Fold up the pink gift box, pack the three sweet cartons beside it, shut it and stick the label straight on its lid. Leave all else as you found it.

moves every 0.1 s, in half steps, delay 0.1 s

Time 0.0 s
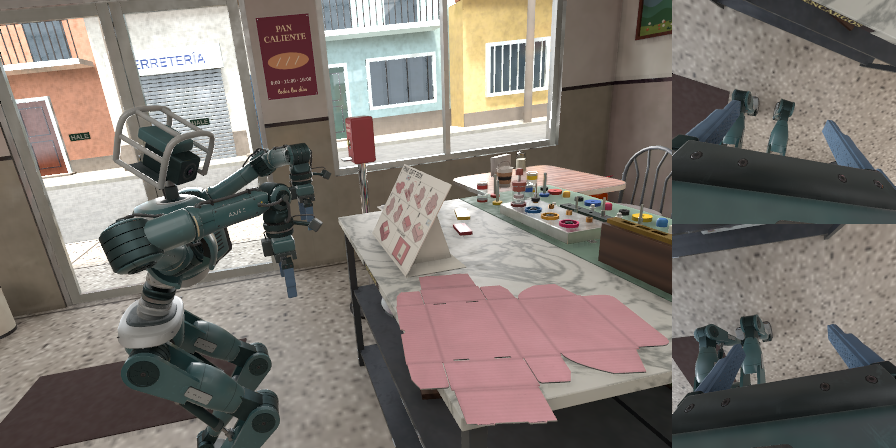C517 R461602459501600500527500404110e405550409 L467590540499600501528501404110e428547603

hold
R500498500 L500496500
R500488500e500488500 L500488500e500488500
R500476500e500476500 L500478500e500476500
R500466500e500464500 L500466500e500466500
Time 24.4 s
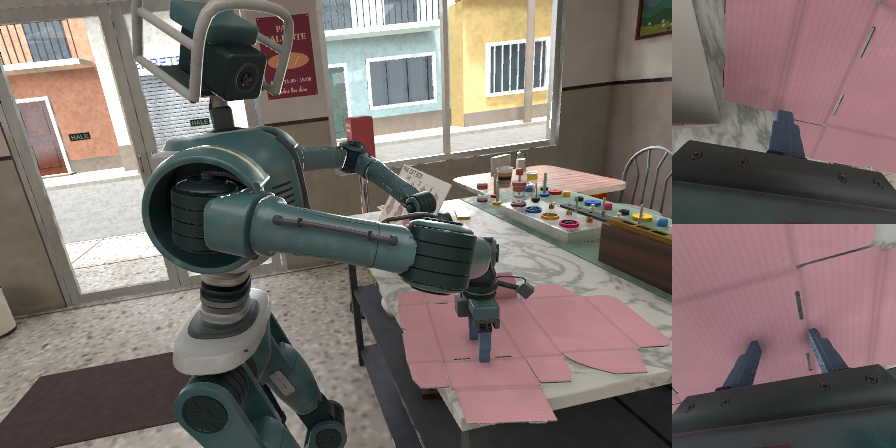C517 R560632423500600499494499400064e527549361 L545626493502600500495500400000e506542548

L458528523
L480532510
L495532503
L500522500
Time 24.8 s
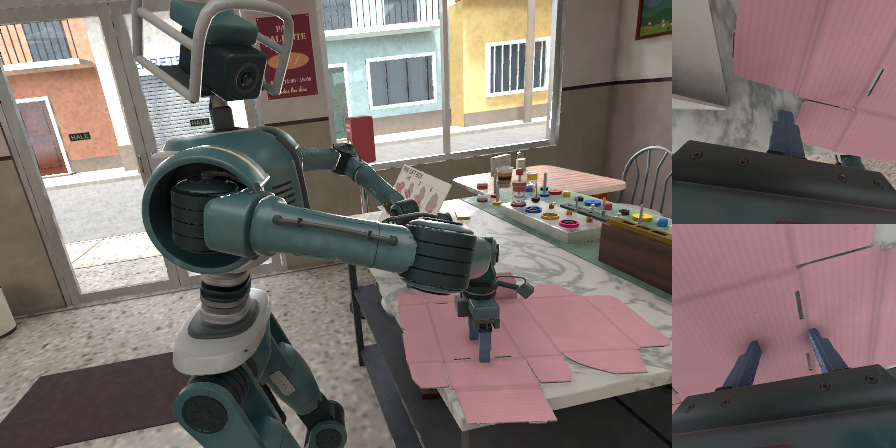C517 R560632423500600499494499400064e527549361 L537631497501600500495500400000e500544553

L503508501
hold
hold
L505504487
L506502477e518498487
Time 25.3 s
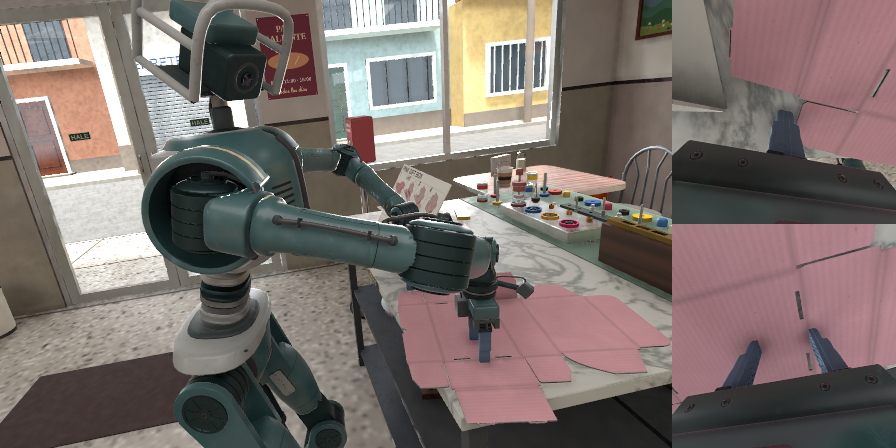C517 R560632423500600499494499400064e527549361 L537632497500600500495500400000e500545553

L505502478498502501500
L504500489
L504494494
L504486494
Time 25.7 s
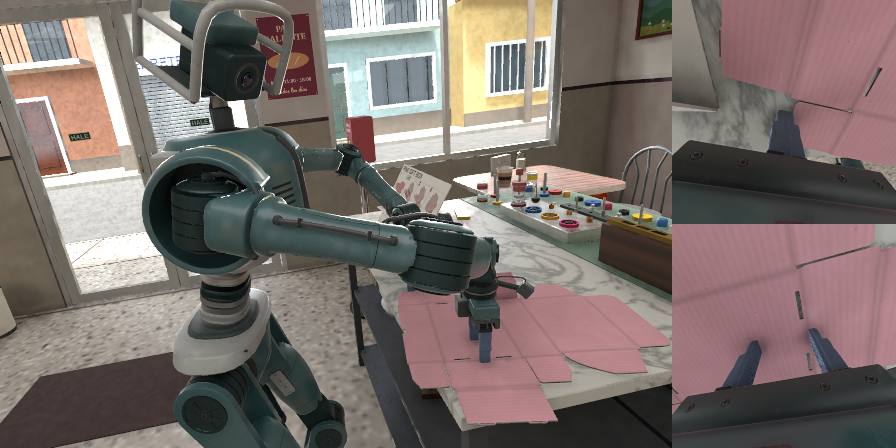C517 R560632423500600499495499400064e527549361 L537632494500600500494500400000e502544551

L505476491
L503470487
L503466483
L503464479
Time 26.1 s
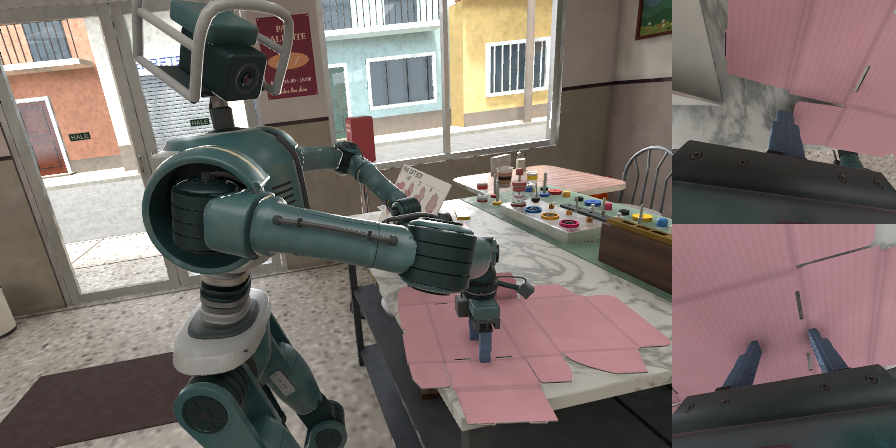C517 R560632423500600499495499400064e527549361 L537627493500600501494501400000e502543552

L504462471
L502464463
L502474450
L500486437
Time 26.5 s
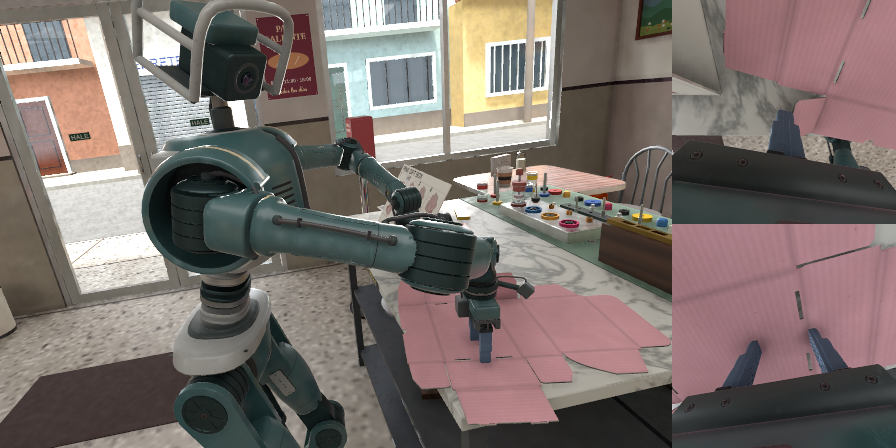C517 R560632422501600499495499400064e527549361 L537619489500600501495501400000e504540551

L499500425
L499508429
L499522436
L498534443e534518452
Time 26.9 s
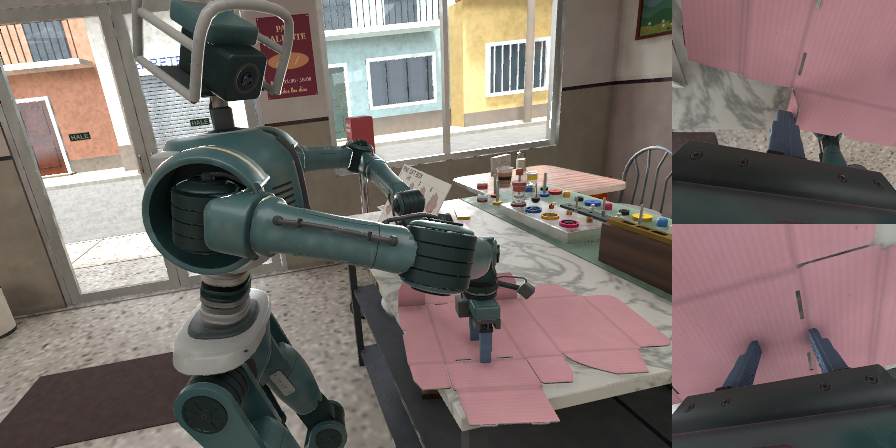C517 R560632422500600499495499400064e527549361 L537619476500600500494500400000e512542543

L498546456
L501552470
L499550485
L502542495
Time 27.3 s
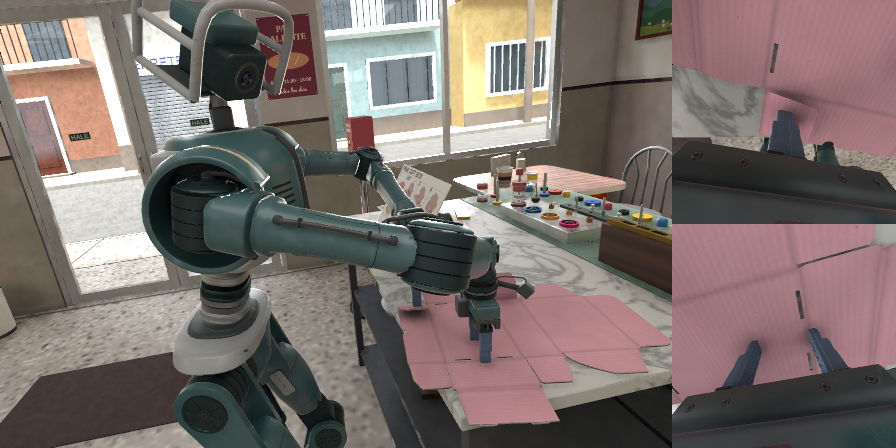C517 R560632423500600499495499400064e527549361 L536629466500600500494500400000e517547534

L502526499
R496516502 L504516503
R496504502 L515488513
R495490503 L534460519
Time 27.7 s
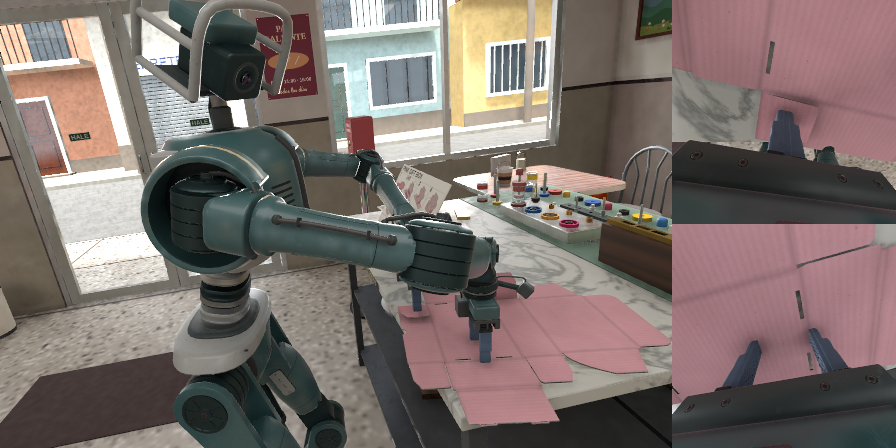C517 R560632423501600499495499400064e527549361 L536630466500600499494499400000e517549533

R496474500 L564456508
R498462501e502474490 L575476490
R500474500e502480495 L554494487
Re501490497 L521502494
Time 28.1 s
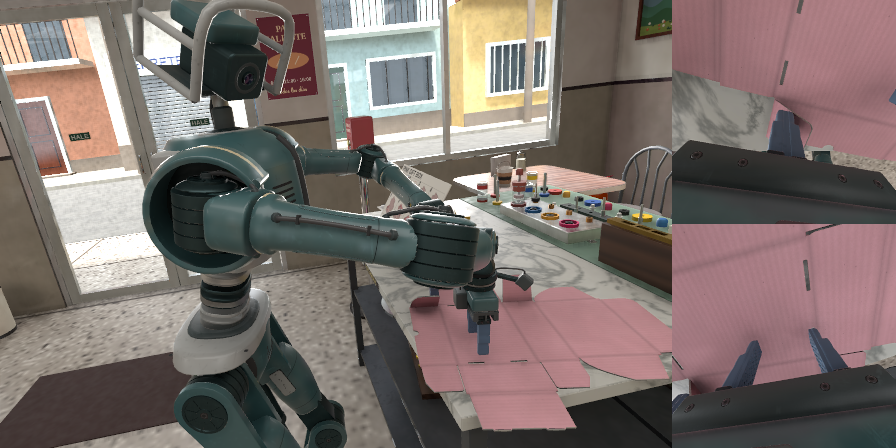C517 R559627423500600500495500400064e527546359 L549624466500600500494500400000e519545532

hold
L500500500
hold
hold
